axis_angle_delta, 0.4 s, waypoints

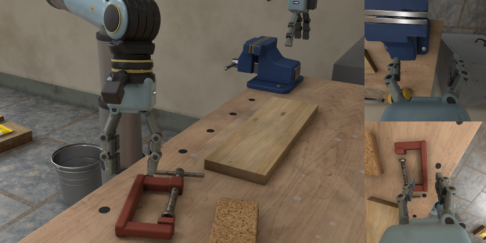R 496 -556 64, 9 -19 -98, -91 -41 -1, 50. L 501 241 116, 0 0 -100, 0 100 0, 104. Camera 867 -1009 393, -48 78 -39, 85 52 0

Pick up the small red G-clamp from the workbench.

right position: 0.4 -0.6 -4.9; rotation: -0.53 0.53 -0.66 0.3
left position: 0.0 0.0 0.0
